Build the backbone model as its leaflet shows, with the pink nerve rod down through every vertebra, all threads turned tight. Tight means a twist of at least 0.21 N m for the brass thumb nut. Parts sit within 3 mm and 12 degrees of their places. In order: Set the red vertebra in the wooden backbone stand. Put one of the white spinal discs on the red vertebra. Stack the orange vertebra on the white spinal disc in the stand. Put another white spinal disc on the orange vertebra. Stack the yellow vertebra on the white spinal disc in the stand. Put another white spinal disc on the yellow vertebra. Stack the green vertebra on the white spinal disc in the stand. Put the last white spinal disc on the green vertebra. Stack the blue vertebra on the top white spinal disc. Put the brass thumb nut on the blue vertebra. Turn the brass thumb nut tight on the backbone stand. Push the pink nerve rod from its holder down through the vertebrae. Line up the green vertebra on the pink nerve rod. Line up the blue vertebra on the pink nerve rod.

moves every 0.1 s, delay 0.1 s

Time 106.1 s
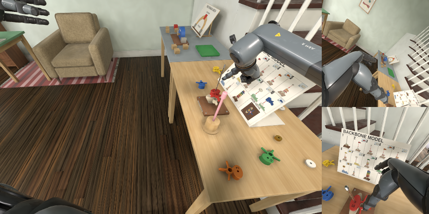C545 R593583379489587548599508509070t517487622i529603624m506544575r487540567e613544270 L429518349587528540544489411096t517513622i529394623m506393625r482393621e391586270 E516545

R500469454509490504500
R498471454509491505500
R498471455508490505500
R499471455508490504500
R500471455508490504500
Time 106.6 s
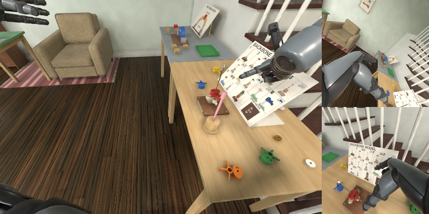C545 R593566354473576559595511529070t517487622i529603624m506544575r487540567e628537240 L429518349587528540544489411096t517513622i529394623m506393625r482393621e391586270 E516545

R500470455508490505500
R496475462508491504500
R490484474507492503500
R488494489504494503500
R489502502
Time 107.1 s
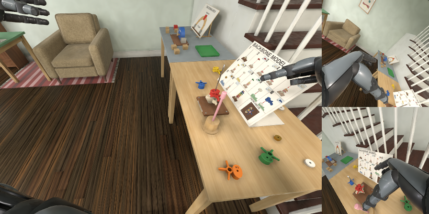C545 R590553335459565564588510546070t517487622i529603624m506544575r487540567e628529216 L429518349587528540544490411096t517513622i529394623m506393625r482393621e391586271 E516545

R493505507
R497502504
hold
R500499499501500500500
hold
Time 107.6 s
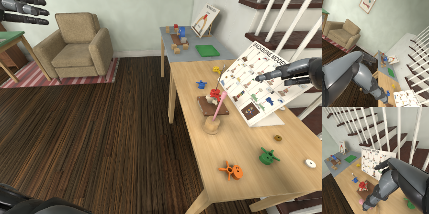C545 R587554337457564564587511547070t517487622i529603624m506544575r487540567e629530218 L429518349587528540544489411096t517513622i529394623m506393625r482393621e391586270 E516545

hold
B500500503
B498500510
B496500522
B495500534
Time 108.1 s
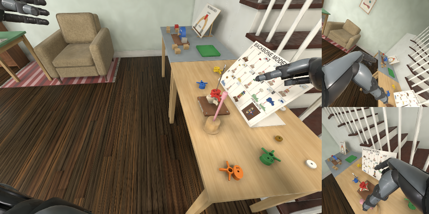C545 R587555337457564564587511547070t517487622i529603624m506544575r487540567e628530218 L429518348587528540544489411096t517513622i529394623m506393625r482393621e390586269 E516545

R498499500 L497500498 B494500544
B492500552
R499500500 L499500500 B490499559
B489499565
R499499499 B489499570
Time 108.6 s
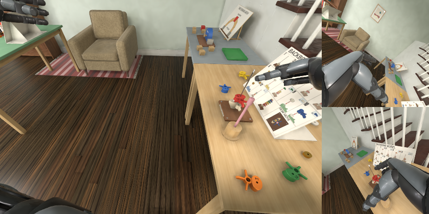C545 R586555337457564564587511547070t517487622i529603624m506544575r487540567e628530220 L428518348587528540544489411096t517513622i529394623m506393625r482393621e389586266 E516545

B488499574
L500500500 B487499577
B487499579
B488499578
B488499575
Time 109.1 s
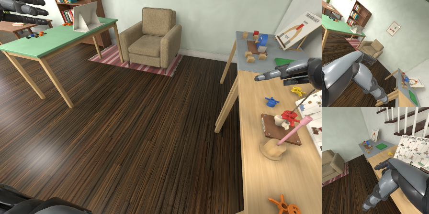C545 R586554337457564564587511547070t517487622i529603624m506544575r487540567e629530221 L428518348587528540544489411096t517513622i529394623m506393625r482393621e389586266 E516545

B488499571
B489499566
B490499560
B492499552
B493499543
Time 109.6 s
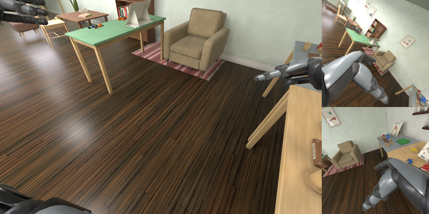C545 R586554337458564564587511547070t517487622i529603624m506544575r487540567e629530220 L428518348587528540544489411096t517513622i529394623m506393625r482393621e390587268 E516545

L502500501 B494499534
R502500499 B496500524
B498500513
L502500501 B500500506
B500500509
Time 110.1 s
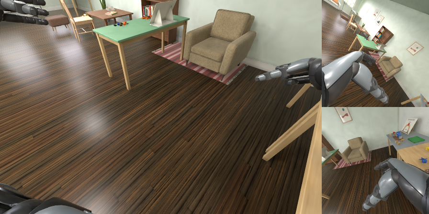C545 R587554337458564564587511547070t517487622i529603624m506544575r487540567e629530218 L429518348587528540544489411096t517513622i529394623m506393625r482393621e391586271 E516545

R501501500 B500500520
R499500500 B500500534
L497500499 B500500546
L497500500 B500500555
R499500501 B500500561
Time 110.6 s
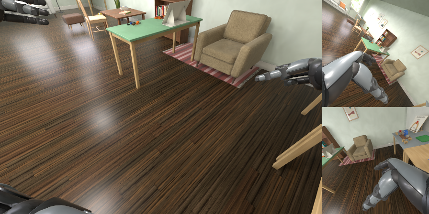C545 R587555337457564564587511547070t517487622i529603624m506544575r487540567e629530221 L429518348587528540544490411096t517513622i529394623m506393625r482393621e390586268 E516545

L500500499 B500500567
B500500572
L499500499 B500500576
B500500577
B500500576
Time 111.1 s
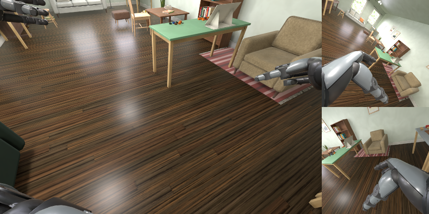C545 R586555337457564564587511547070t517487622i529603624m506544575r487540567e629530222 L428518348587528540544489411096t517513622i529394623m506393625r482393621e389587267 E516545

B500500572
B500499568
B501499561
B501499553
B500499543
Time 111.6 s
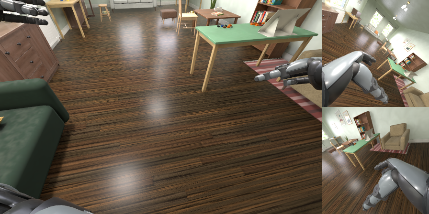C545 R586554337458564564587511547070t517487622i529603624m506544575r487540567e629530220 L428518348587528540544489411096t517513622i529394623m506393625r482393621e390587268 E516545

R501500499 B500499533
L501499500 B500499521
L502499500 B500499509
R502500499 L502500501 B495499501
L502500501 B484499499
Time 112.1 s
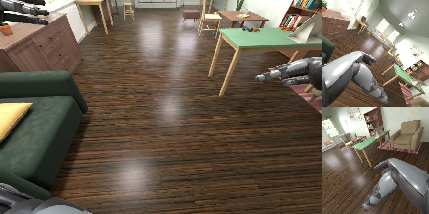C545 R587554337458564564587511547070t517487622i529603624m506544575r487540567e629530217 L429518348587528540544489411096t517513622i529394623m506393625r482393621e391586269 E516545

B471500497
B459500494
B450500494
B443500496
R500500500 B439500496
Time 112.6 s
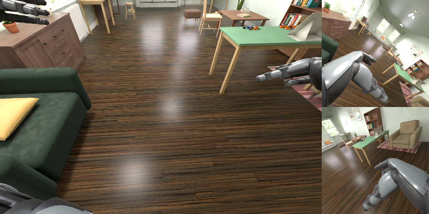C545 R587554336457564564587511547070t517487622i529603624m506544575r487540567e628530214 L429518349587528540544490411096t517513622i529394623m506393625r482393621e390586267 E516545

B439501496
B441501496
B447501497
B455501499
B466501499
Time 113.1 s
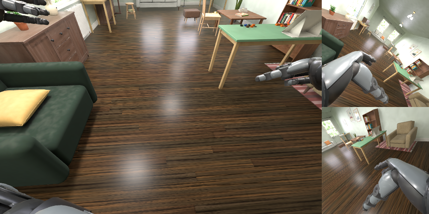C545 R587554337458564564587511547070t517487622i529603624m506544575r487540567e628530216 L429518349587528540544490411096t517513622i529394623m506393625r482393621e390586269 E516545

B479501500
B492501500
B499501497
B501501489
B500501477
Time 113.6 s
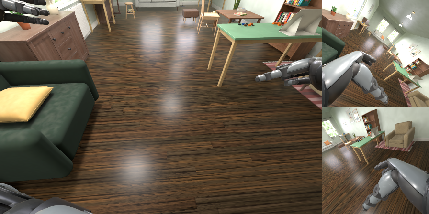C545 R587555337458564564587511547070t517487622i529603624m506544575r487540567e629530216 L429518349587528540544489411096t517513622i529394623m506393625r482393621e391586271 E516545

R501499497 B500501466
B500501457
L502499500 B500501449
L502500502 B500501442
R501500500 B500501436
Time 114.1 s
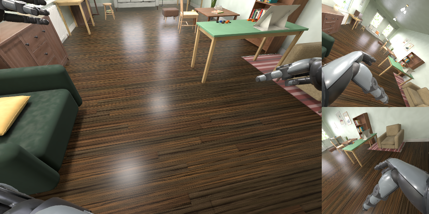C545 R587555336458564564587511547070t517487622i529603624m506544575r487540567e629530214 L429518349587528540544489411096t517513622i529394623m506393625r482393621e392586273 E516545

B500501431
B500501426
L501500499 B500501423
B500501420
L500500500 B501501420
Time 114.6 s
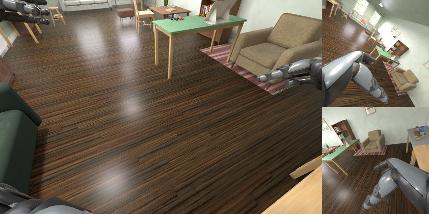C545 R587555336457564564587511547070t517487622i529603624m506544575r487540567e629530213 L429518349587528540544489411096t517513622i529394623m506393625r482393621e393586274 E516545

B501501420
B500501422
B500501426
B500501431
B501501436
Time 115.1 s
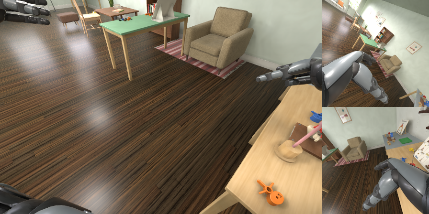C545 R587555336457564564587511547070t517487622i529603624m506544575r487540567e629530213 L429518349587528540544489411096t517513622i529394623m506393625r482393621e392586273 E516545

B501501442
B501501450
R499500500 B500501459
L499500499 B500501468
L498500499 B501501477
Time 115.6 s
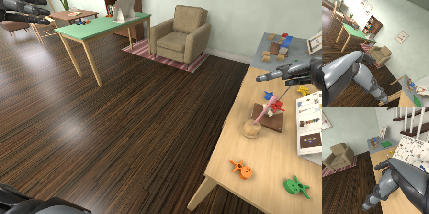C545 R587555336457564564587511547070t517487622i529603624m506544575r487540567e629530215 L429518349587528540544489411096t517513622i529394623m506393625r482393621e391586272 E516545

B501501487
R499500502 L498500500
hold
L499500499
hold
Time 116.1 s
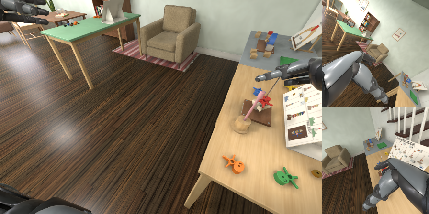C545 R587555337457564564587511547070t517487622i529603624m506544575r487540567e629530217 L429518348587528540544489411096t517513622i529394623m506393625r482393621e391586270 E516545

R500500500
hold
hold
B500500500
E489496
E464487
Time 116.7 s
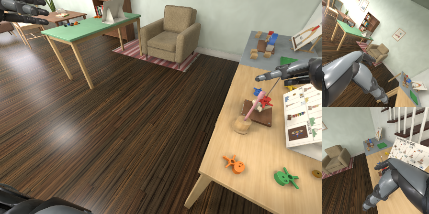C545 R586554337457564564587511548070t517487622i529603624m506544575r487540567e629530218 L429518348587528540544489411096t517513622i529394623m506393625r482393621e391586270 E516545

E431475
E399464
E377456
E369453
E376456
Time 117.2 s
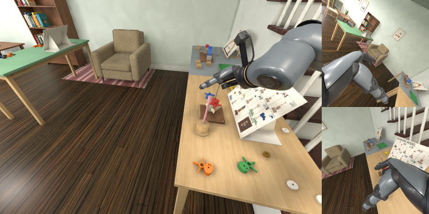C536 R529558361433564538557511581070t517487622i529603624m506544575r487540567e620534273 L383522301560528575579489440096t517513622i529394623m506393625r482393621e384590214 E490536

E398464
E432476
hold
hold
hold
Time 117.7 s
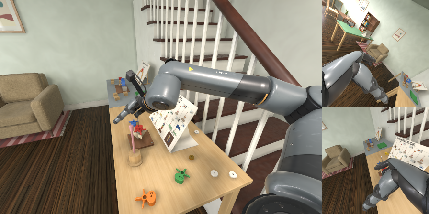C527 R469562357423564506517511598070t517487622i529603624m506544575r487540567e589538317 L362526241523528593597489480096t517513622i529394623m506393625r482393621e400594163 E464527

hold
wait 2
R501500500t500501500i500499500
R505503502500501500500t500506502i499494501
R511507504500502499500t500511502i499489501
R520512507499503498500t500515501i499491499
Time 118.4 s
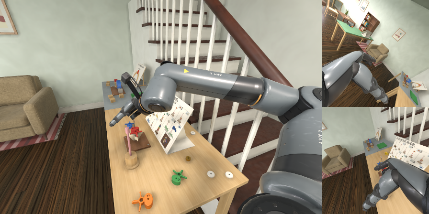C527 R469563358424564506517511598064t517490623i528597626m506544575r487540567e590537316 L362526239522528594597489480096t517513622i529394623m506393625r482393621e401594162 E464526

R527517510499504498500
R534521513499506498500t500509495i500495494
R539523515499507498500t500510488i499491487
R540525516499507497500t500511485i499489485
R540525516499507497500t500508493i500496497
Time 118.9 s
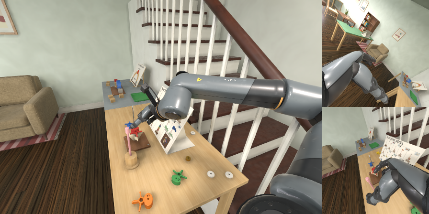C527 R487574365427567513527511595037t517510617i527582617m506544575r487540567e598532303 L362526239522528594597489480096t517513622i529394623m506393625r482393621e401594162 E464526

R540525516499507497500t500504499i500496500m500500498r500500498
R540525516499507496500t500502497i500498497m500500501r500500499
R540525516499507496500t500501499i500498497m500499500
R540525516499507497500t500504498i500496498m500500498r500500498
R540525516499507497500t500498500i500502500m500500501r500500501
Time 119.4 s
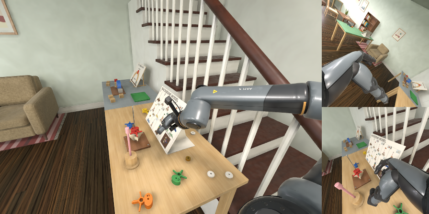C527 R509589374434572521540511591028t517516610i527577611m506543575r487540566e601526293 L362526239522528594597489480096t517513622i529394623m506393625r482393621e401594162 E464526

R541525516499507497500t500501499i500498498m500500499r500501500e502499494
R540525515499508497500t500498498i500503497m500500502r500500502
R540525516499508497500t500500499i500501500
R540526516499507497500t501506498i500495498m500500498r500500498
R539526517499507497500t500500499i500500499m500501500r500500501
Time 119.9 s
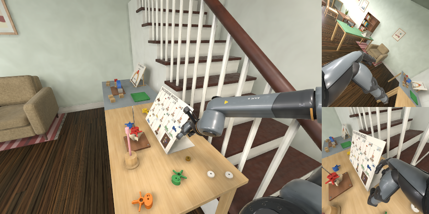C527 R532603384441576528553511584028t517516609i527578610m506544575r487540567e601526292 L362526239522528594597489480096t517513622i529394623m506393625r482393621e401594162 E464526

R538526518499507496500i500500499m500500501r500500501
R536527520498508496500m500500502r500500501
R534528522498508497500
R533528523499508497500
R531528525499508497500
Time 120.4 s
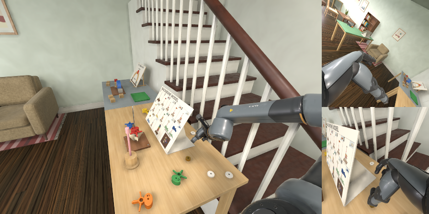C527 R552618395449580533565510575028t517516608i527576609m506544575r487540567e600531299 L362526239522528594597489480096t517513622i529394623m506393625r482393621e401594162 E464526

R530529527498509496500
R528530529498509496500
R525529531498509497500
R518525537498508497500
R510520542499506497500
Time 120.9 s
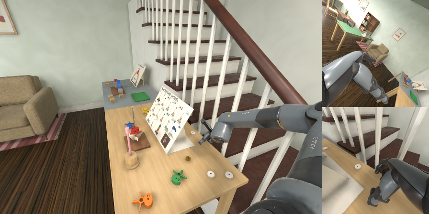C527 R568635411460584537576509564028t517516608i527576609m506544575r487540566e596545312 L362526239522528594597489480096t517513622i529394623m506393625r482393621e401594162 E464526

R499513546500504498500
R489506547e473530528
R484501542e473525523
R484497536
R490498525501501500500
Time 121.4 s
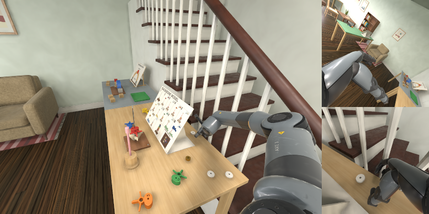C527 R565640435463585537579509560028t517516608i527576609m506544575r487540566e583561325 L362526239522528594598489480096t517513622i529394623m506393625r482393621e401594161 E464526

R493498516
R496498508
R497499504
hold
hold
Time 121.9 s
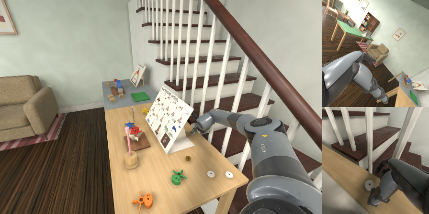C527 R563639441463585538580508560028t517516608i527576609m506544575r487540566e579564328 L362526239522528594598489480096t517513622i529394623m506393625r482393621e401594162 E464526

hold
R497506503
R494513506500500499500
R493516506
R494514506
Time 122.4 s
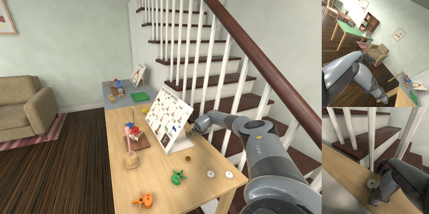C527 R561644443463585538580508560028t517516608i527576609m506544575r487540566e575568329 L362526239522528594598489480096t517513622i529394623m506393625r482393621e401594161 E464526

R496513504
R497510502
R498506501
hold
hold
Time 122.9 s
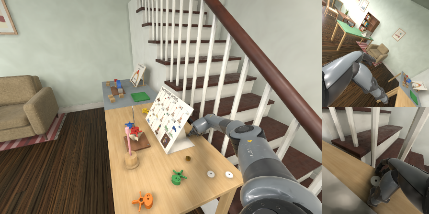C527 R559648444464585538580508560028t517516608i527576609m506544575r487540566e571573331 L362526239522528594598489480096t517513622i529394623m506393625r482393621e401594162 E464526

Rr500500501
R500501500
R500502500
R500503500
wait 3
R500502500t500503500i500497500
Rt500505500i500495500
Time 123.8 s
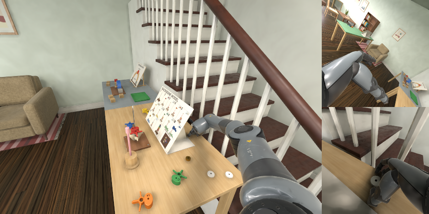C527 R559648445464585538580507560027t517516608i527576609m506544575r487540567e571573331 L362526239522528594598489480096t517513622i529394623m506393625r482393621e401594162 E464526

hold
Rt500504500i500495500
Ri500495500
Rt500502500i500495500
Rt500502500i500495500
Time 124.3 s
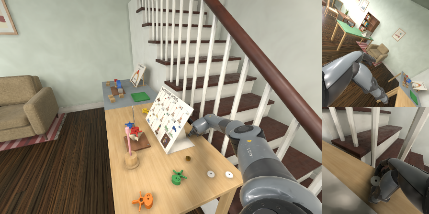C527 R559648444464585538580507560018t517522608i526569609m506544575r487540567e571573331 L362526239522528594598489480096t517513622i529394623m506393625r482393621e401594162 E464526

Rt500499500i500499500m500500499
Rt500502499i500498499m500500497r500500497
hold
Rt501505499i500496499m500500497
Rt500504499m500500497r500500497
Ri499495498m500500497r500500497
Rm500500497
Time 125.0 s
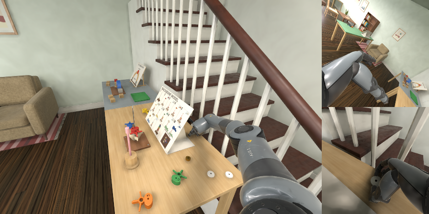C527 R559648444464585538580507560016t517523607i526568609m506544571r487540563e571573331 L362526239522528594598489480096t517513622i529394623m506393625r482393621e401594162 E464526

Rm500500497r500500497
R500501500
R500497500m500500497r500501497
R500492499
R502486495t501501499i500496499r500501499
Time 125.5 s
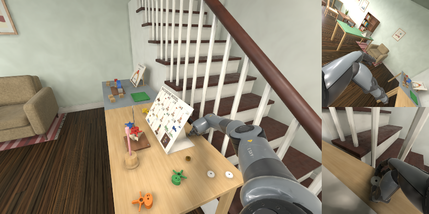C527 R559647444463585538580508560016t517524608i526568609m506544566r487541559e572571330 L362526239522528594598489480096t517513622i529394623m506393625r482393621e401594161 E464526

R505483490i500497499m500500501r500501501
R507485483r500500502
R509488477t500501500m500500502
R512493469
R515498463
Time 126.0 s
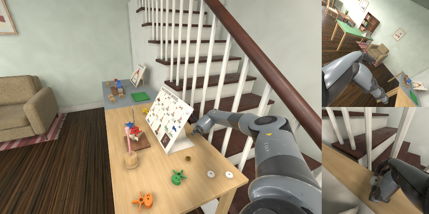C527 R564640433464585539580507559016t517523608i526568609m506544568r487541560e584559324 L362526239522528594597489480096t517513622i529394623m506393625r482393621e401594161 E464526

R516499459i500496499
R514495459
R508482464499500501500t501502499i500495499m500500499r500500499
R502469470i500495498
R496459478m500500498r500501498
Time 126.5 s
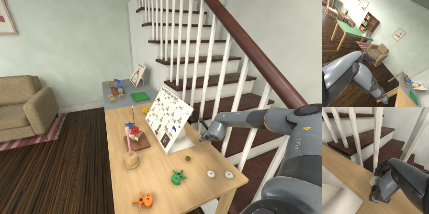C527 R569632413464585539580507559016t517523608i526567609m506544567r487541560e596543312 L362526239522528594598490480096t517513622i529394623m506393625r482393621e401594162 E464526

R491453484t500503499
R489450488
R488449489
R488449488
R488449488
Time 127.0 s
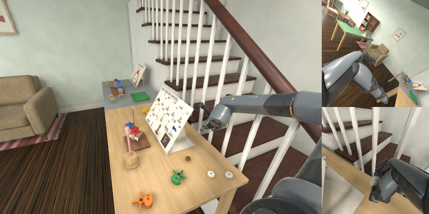C527 R564606405464585539580507559016t517523608i526567609m506544566r487542558e600531299 L362526239522528594598489480096t517513622i529394623m506393625r482393621e401594162 E464526

R488449489
R487449489500499500500e505492483
R485450491
R482452494500498500500
R475455498499496500500
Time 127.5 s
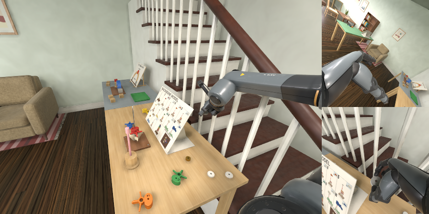C527 R556579399463585538579507560016t517523608i526567609m506544566r487542558e602526292 L362526239522528594598490480096t517513622i529394623m506393625r482393621e401594162 E464526

R469457503500495500500t501502499i500496499
R464465509500493500500i500497499
R460472515500492500500i500496499
R457480520500491500500
R455487522500490501500
